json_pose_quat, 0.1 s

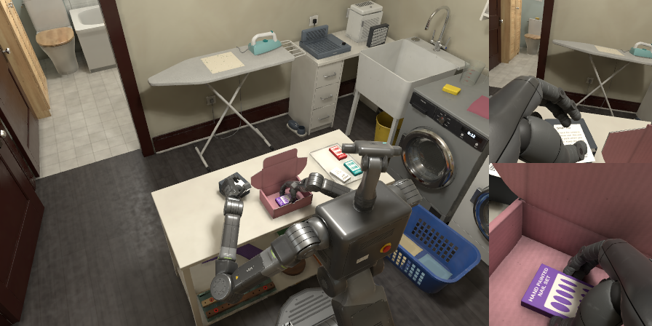R 471 -7 822, 0 34 -94, 100 -1 0, 50, tips 15 13 124, 24 78 125, 7 78 125, -10 42 56, -22 42 51. L 497 227 1022, 42 -70 -58, -91 -32 -27, 25, tips 15 -27 124, 24 -67 125, 6 -66 125, -10 -40 66, -21 -39 59. Base. Camera -550 685 2209, 67 -31 -68, -44 -90 -2
{"right": {"position": [0.471, -0.007, 0.822], "rotation": [0.123, -0.698, -0.694, -0.124], "gripper": 0.050, "thumb": [0.015, 0.013, 0.124], "index": [0.024, 0.078, 0.125], "middle": [0.007, 0.078, 0.125], "ring": [-0.010, 0.042, 0.056], "little": [-0.022, 0.042, 0.051]}, "left": {"position": [0.497, 0.227, 1.022], "rotation": [0.155, 0.687, -0.563, 0.433], "gripper": 0.025, "thumb": [0.015, -0.027, 0.124], "index": [0.024, -0.067, 0.125], "middle": [0.006, -0.066, 0.125], "ring": [-0.010, -0.040, 0.066], "little": [-0.021, -0.039, 0.059]}, "base": [0.000, 0.000, 0.000]}

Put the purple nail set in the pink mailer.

{"right": {"position": [0.471, -0.008, 0.825], "thumb": [0.015, 0.012, 0.124], "index": [0.024, 0.079, 0.125], "middle": [0.007, 0.079, 0.125], "ring": [-0.010, 0.041, 0.056]}, "left": {"gripper": 0.024, "thumb": [0.015, -0.027, 0.125], "index": [0.024, -0.067, 0.126], "little": [-0.021, -0.039, 0.060]}}
